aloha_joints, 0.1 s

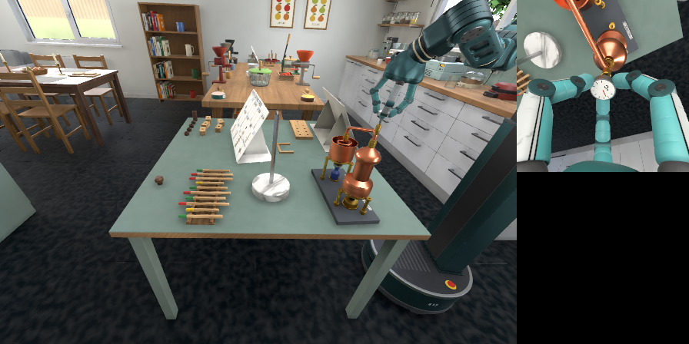R joints -36 58 53 -47 -101 -107, 601 260 392, 8 -7 -99, -63 77 -11, 25, tips 0 -21 151, 19 11 151, -17 10 150. Torso joints 836. Base. Camera 893 925 594, 9 -82 -57, -99 -13 4
[-0.625, 1.004, 0.920, -0.819, -1.756, -1.860, 0.17, 0.000, -0.021, 0.151, 0.019, 0.011, 0.151, -0.017, 0.010, 0.150, 0.836, 0.000, 0.000, 0.000]

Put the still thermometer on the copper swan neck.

[-0.628, 0.998, 0.906, -0.823, -1.746, -1.845, 0.07, 0.001, 0.000, 0.140, -0.010, -0.005, 0.131, 0.011, -0.002, 0.132, 0.836, 0.000, 0.000, 0.000]
